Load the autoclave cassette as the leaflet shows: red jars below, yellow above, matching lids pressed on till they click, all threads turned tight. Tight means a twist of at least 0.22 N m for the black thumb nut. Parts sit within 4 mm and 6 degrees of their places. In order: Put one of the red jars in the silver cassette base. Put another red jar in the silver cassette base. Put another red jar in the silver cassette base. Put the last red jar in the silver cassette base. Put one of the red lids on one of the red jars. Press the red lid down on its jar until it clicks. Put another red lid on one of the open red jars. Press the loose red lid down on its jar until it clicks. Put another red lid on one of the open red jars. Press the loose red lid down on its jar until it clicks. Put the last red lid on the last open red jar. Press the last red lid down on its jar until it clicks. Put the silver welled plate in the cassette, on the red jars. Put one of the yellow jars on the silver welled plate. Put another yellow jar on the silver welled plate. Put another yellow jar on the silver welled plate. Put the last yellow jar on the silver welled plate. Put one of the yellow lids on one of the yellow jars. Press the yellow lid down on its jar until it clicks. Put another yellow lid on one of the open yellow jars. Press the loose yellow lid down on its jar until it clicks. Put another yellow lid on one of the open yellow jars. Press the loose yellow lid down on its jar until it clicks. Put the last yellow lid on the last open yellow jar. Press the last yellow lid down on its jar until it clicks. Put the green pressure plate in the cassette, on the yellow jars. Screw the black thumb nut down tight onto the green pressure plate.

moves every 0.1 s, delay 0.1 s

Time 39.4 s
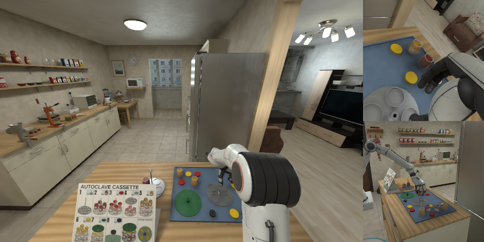C522 R581674404498600500592501538059t521526676i534606678m509606678r486558594l470555584e544555299

R555502500
R556502500501499498500
R551503500501499498500
R546507499500499499500
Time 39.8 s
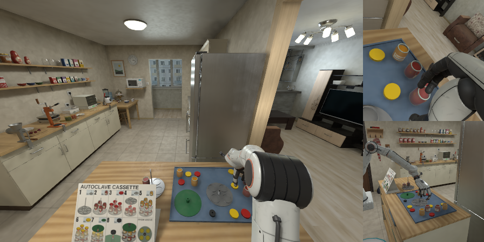C522 R605675404499600501592501540059t521526676i534606678m509606678r486558594l470555584e552558301

R531511500
R513515500501500499500
R502513500
hold
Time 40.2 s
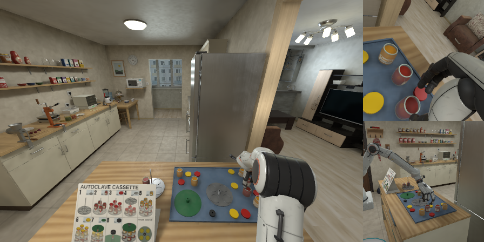C522 R618681404498600500591501541059t521526676i534607678m509607678r486558594l470555584e558561305

hold
hold
hold
hold
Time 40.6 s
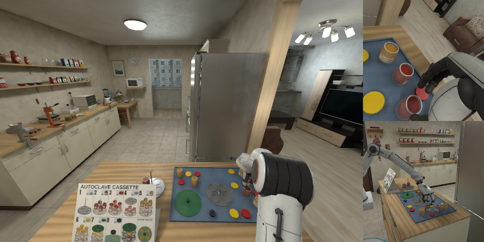C522 R618682404499600501591500541059t521526676i534607678m509606678r486558594l470555584e558561305

R498500500
hold
hold
hold
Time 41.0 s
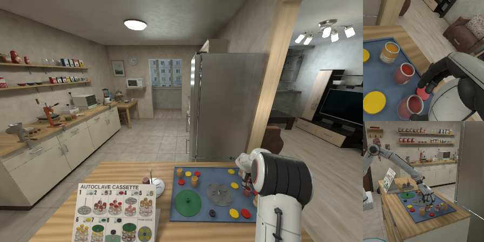C522 R618682405500600501591500541059t521526676i534607678m509606678r486558594l470555584e558562306

R500504498
R500510498
R500516498500500499500
R500517499
R499516499
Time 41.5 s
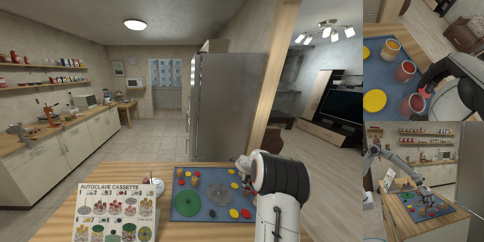C522 R618687404500600501591500540059t521526676i534607678m509606678r486558594l470555584e559563307

R499513499500500500500t500503500i500498500m500497500
R500507499t500505500i500496500m500495500
R500503499m500495500
Rt500504500i500496500m500495500
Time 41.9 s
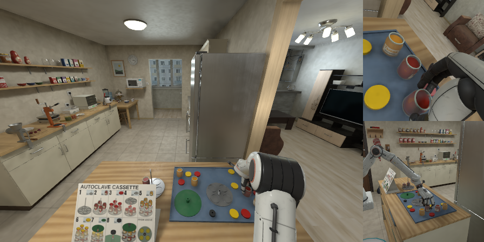C522 R618693404500600501591500541053t521529677i534604678m509604678r486558594l470555584e560565310

Rt500499500i500496500m500495500
Rm501500500
Rt501505499i499500500m500498499
R499498499t502516497i499497499m500494498r500500496l500501497
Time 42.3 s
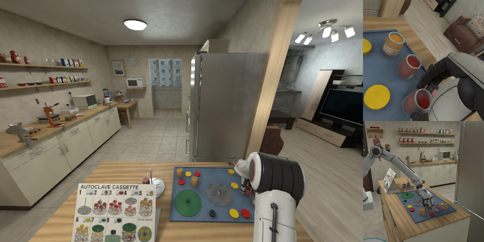C522 R618693404500600501591499541049t521529677i534600678m509599678r486558594l470555584e560565310

R498491499t502525495i499492499m499489497l501500496
R495482500500498500500t502524495i499489498m500488496r500500496l501501496
R484472502500494500500t501523495i499487498m500486496r500500496l501501496
R471466503500491500500r500501496
